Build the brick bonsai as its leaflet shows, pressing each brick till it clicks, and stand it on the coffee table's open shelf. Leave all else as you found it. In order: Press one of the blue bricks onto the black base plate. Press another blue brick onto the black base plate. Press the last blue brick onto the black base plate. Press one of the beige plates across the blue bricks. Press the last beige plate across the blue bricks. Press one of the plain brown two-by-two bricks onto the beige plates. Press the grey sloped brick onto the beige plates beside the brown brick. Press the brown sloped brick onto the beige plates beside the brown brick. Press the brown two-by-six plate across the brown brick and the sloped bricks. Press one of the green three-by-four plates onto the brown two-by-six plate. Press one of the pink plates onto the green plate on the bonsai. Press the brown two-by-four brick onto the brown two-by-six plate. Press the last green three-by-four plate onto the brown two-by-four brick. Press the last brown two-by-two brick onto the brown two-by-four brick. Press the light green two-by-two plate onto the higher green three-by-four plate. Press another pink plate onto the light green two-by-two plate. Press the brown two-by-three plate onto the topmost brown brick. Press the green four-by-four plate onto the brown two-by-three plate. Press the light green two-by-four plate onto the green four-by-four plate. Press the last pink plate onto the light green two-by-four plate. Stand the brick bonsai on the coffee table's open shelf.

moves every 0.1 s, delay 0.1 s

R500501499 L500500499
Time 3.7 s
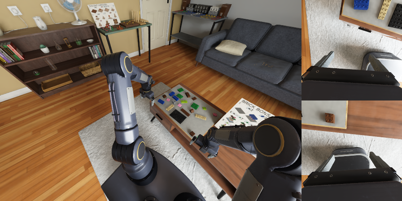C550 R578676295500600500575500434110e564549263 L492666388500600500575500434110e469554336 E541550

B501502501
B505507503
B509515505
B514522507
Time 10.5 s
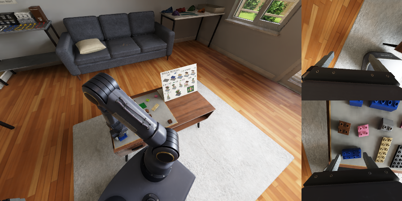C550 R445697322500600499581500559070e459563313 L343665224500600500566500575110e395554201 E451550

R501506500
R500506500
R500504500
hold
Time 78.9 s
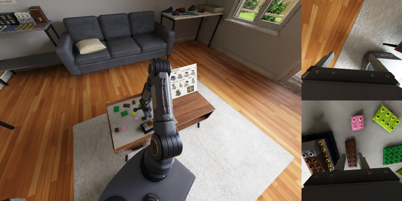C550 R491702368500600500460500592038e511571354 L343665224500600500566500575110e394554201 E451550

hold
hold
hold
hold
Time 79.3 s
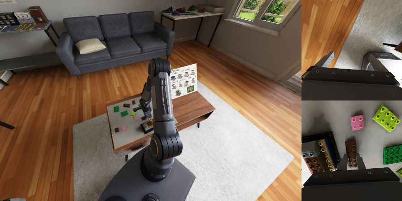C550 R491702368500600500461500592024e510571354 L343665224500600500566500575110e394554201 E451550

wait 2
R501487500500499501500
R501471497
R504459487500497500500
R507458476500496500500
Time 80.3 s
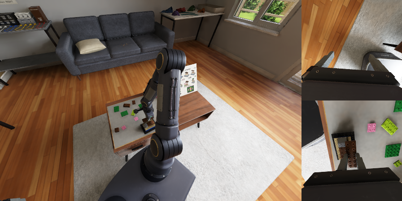C550 R495683351499600501454499589024e519553339 L343665224500600500566500575110e394554201 E451550

R504510485
R502510495
R501507499
R500505500500499500500
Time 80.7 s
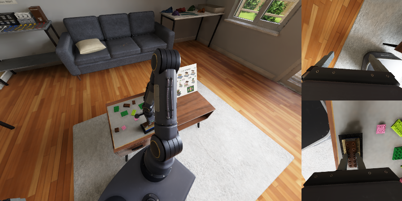C550 R496686346500600500453500588024e514553339 L343665224500600500566500575110e394554201 E451550

hold
hold
hold
R500504499500501500500
R500506499
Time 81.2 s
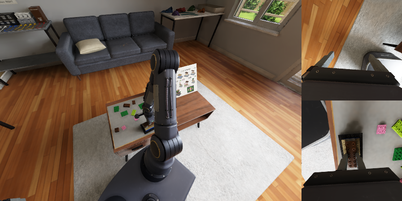C550 R496687346500600500453500588024e513554339 L343665224500600500566500575110e394554201 E451550

R500506499
R500505499
R500506499
R500509499
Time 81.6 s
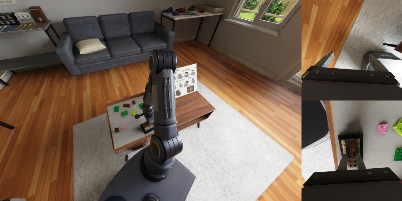C550 R496688346500600500453500588024e512555340 L343665224500600500566500575110e394554201 E451550

R500511499
R500513499
R501511499
R501511499
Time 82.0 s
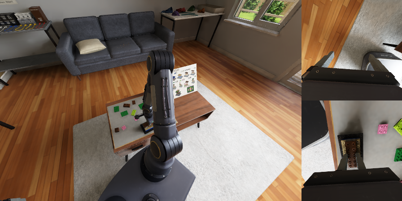C550 R496689347500600501453499588024e509556341 L343666224500600500566500575110e394554201 E451550

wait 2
R501506499
R501502499
R501501499
R500501499500500500510
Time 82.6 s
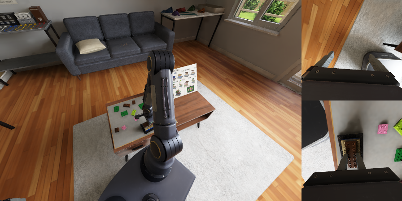C550 R496689346500600500453500588024e510556341 L343665224500600500566500575110e394554201 E451550

hold
hold
hold
hold
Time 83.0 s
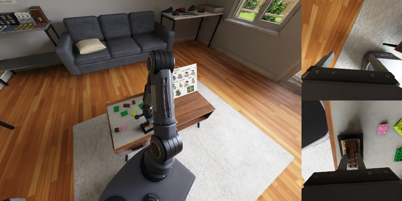C550 R496689346500600500453500588027e510555341 L343665224500600500566500575110e394554201 E451550

hold
R500500499
R497491501500502500500
R491483504500505500536
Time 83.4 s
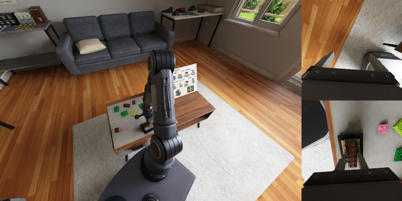C550 R496688346500600500453500588034e510555341 L343665224500600500566500575110e394554201 E451550

R478485511500512500500
R466493517500520500500
R460498520500526500500
R461500520500529500500
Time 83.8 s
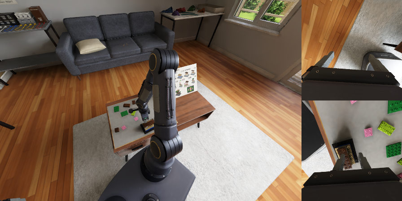C550 R485683352500600500474500597050e512553338 L343665224500600500566500575110e394554201 E451550

R463500520500531501500
R464501519500531501500
R465501518500531500500
R464502519500533500500
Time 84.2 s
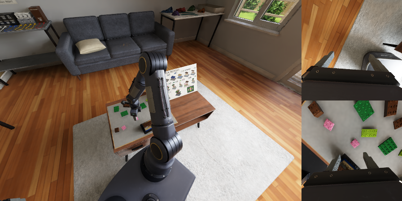C550 R469682360500600500519500598070e502556340 L343665224500600500566500575110e394554201 E451550

R465503519501533501500e478509502
R465505519501532501500
R464507519500530500500
R464511519500530500500
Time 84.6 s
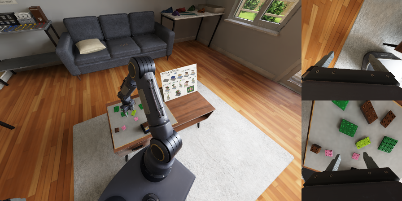C550 R454684369500600500563500578070e491562342 L343666224500600500566500575110e394554201 E451550

R468517517500527500500
R472522515501523501500
R482523510501516501500
R491520505500510501500
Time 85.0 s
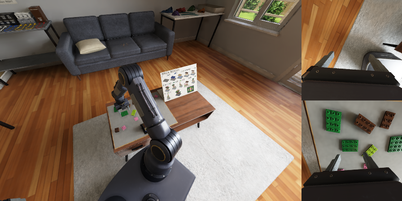C550 R441691376500600500587500549070e478572343 L343666224500600500566500575110e394554201 E451550

R497512502500505500500
R500505501
hold
hold
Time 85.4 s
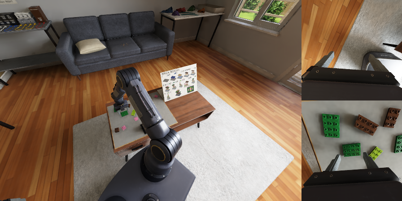C550 R439696377500600500590500543070e475577344 L343666224500600500566500575110e394554201 E451550

R501510500
R501518500
R501518500
R501511500
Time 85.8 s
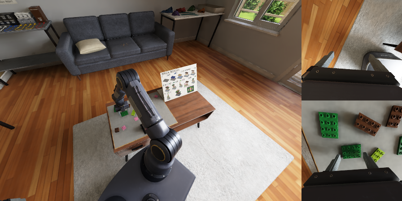C550 R439701377501600500590500543070e473581346 L343666224500600500566500575110e394554200 E451550

R501505500
hold
hold
R500500500500500501460
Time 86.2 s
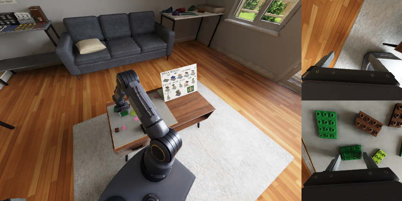C550 R440702377500600500590500543070e473581346 L343666224500600500566500575110e394554201 E451550

R500500500500500501460
R501501500500500500460
hold
R500501500500500500460
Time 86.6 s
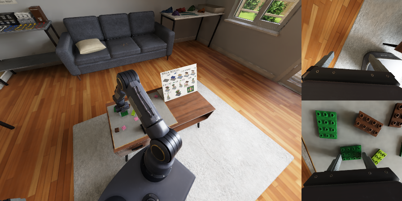C550 R440702377500600500590500543056e473581346 L343666224500600500566500575110e394554201 E451550

R500501500500500500490
R500501500500500500490
R500501500501500500490
hold
R501501500500500500500
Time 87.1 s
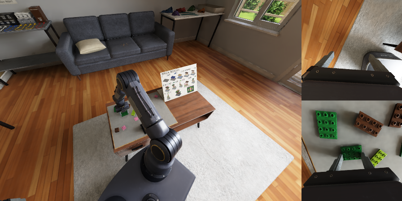C550 R439702377500600500590500543056e473581346 L343666224500600500566500575110e394554201 E451550

R501501500
hold
hold
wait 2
R501487499500503500500
